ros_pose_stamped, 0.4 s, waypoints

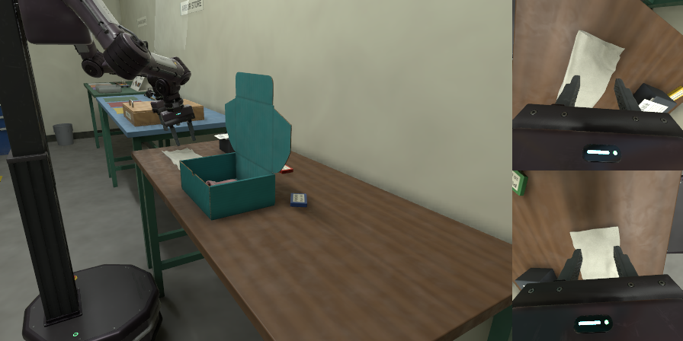R 399 -145 127, 23 -1 -97, -97 8 -23, 50. L 418 107 135, 21 0 -98, 92 35 19, 55. Base. Camera 22 -1385 446, 45 83 -33, 88 -48 0
right_pose: {position: {x: 0.3987, y: -0.1452, z: 0.1272}, orientation: {x: -0.672, y: 0.732, z: -0.081, w: 0.084}}
right_gripper: {position: 0.0503}
left_pose: {position: {x: 0.4184, y: 0.1073, z: 0.1349}, orientation: {x: 0.568, y: 0.816, z: 0.059, w: 0.086}}
left_gripper: {position: 0.0553}
base: {forward: 0.0000, left: 0.0000, turn_left: 0.000}

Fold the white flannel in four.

right_pose: {position: {x: 0.4071, y: -0.1212, z: 0.1155}, orientation: {x: -0.583, y: 0.806, z: -0.067, w: 0.075}}
right_gripper: {position: 0.0543}
left_pose: {position: {x: 0.4277, y: 0.1438, z: 0.1444}, orientation: {x: 0.568, y: 0.816, z: 0.063, w: 0.090}}
base: {forward: 0.0001, left: 0.0000, turn_left: 0.000}
